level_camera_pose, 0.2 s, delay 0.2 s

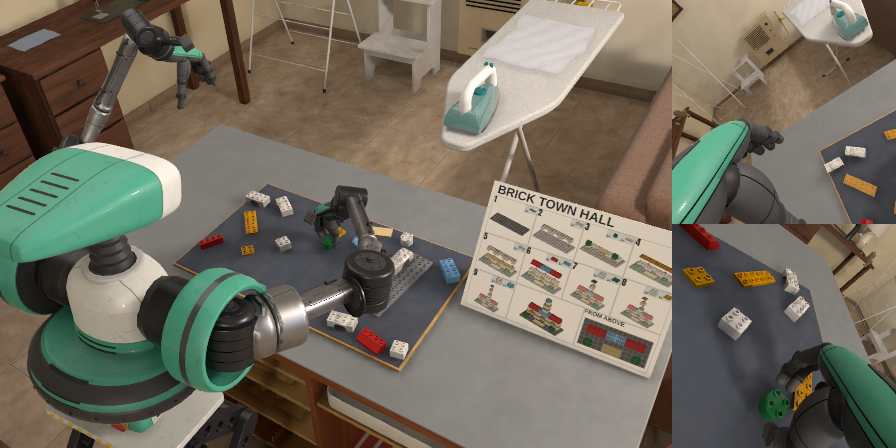R -106 1107 1270, -1 100 1, -51 -1 86, 43, tips 15 18 124, 24 76 125, 6 76 125, -10 40 66, -21 39 60. L -376 702 1343, 0 100 0, -48 0 -88, 96, tips 15 12 123, 21 -106 124, 4 -106 125, -13 -107 122, -28 -104 102. Base. Camera 1148, -5 64 77, 100 8 0
R474777568499600501449499586043t500500500i500500500m500500500r500500500l500500500 L406675586500600500452500412096t500500500i500500500m500500500r500500500l500500500 B500500500

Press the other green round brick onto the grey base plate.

R474779568499600501449499586027t500510500i500490500m500490500
